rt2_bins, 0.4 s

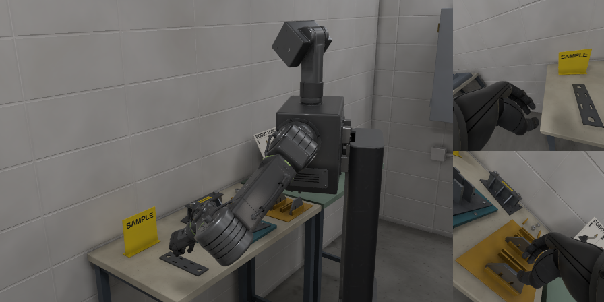R 167 -600 110, 5 -2 -100, 92 -38 5, 21, tips 13 22 104, 20 57 105, 5 56 105, -8 34 55, -18 33 50. L 400 153 191, 7 -44 -89, -98 -19 1, 14, tips 13 -26 104, 20 -52 105, 5 -52 105, -9 -33 56, -18 -33 50. Base. Camera -82 1283 870, 28 -92 -29, -96 -28 -3

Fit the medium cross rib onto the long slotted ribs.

0 128 128 123 128 128 128 188 128 128 128 128 128 128 128 128 128 128 128 128 128 128 128 128 128 128 128 128 128 210 128 128 128 128 128 128 128 128 128 128 128 128 128 128 128 128 128 128
